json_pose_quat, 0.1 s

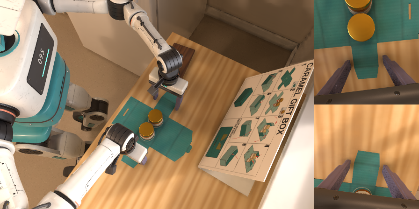R 405 -228 13, 2 3 -100, -86 50 0, 85. L 525 -17 20, -3 -7 -100, -88 47 0, 85. Base. Camera 526 -416 925, -4 39 -92, 100 3 -3
{"right": {"position": [0.405, -0.228, 0.013], "rotation": [0.013, -0.498, 0.867, 0.008], "gripper": 0.085}, "left": {"position": [0.525, -0.017, 0.020], "rotation": [0.033, 0.516, -0.855, 0.022], "gripper": 0.085}, "base": [0.000, 0.000, 0.000]}

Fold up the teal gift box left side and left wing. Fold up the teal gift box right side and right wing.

{"right": {"position": [0.405, -0.227, 0.010], "rotation": [0.016, -0.498, 0.867, 0.010]}, "left": {"position": [0.533, -0.008, 0.014], "rotation": [0.015, 0.496, -0.868, 0.009]}}
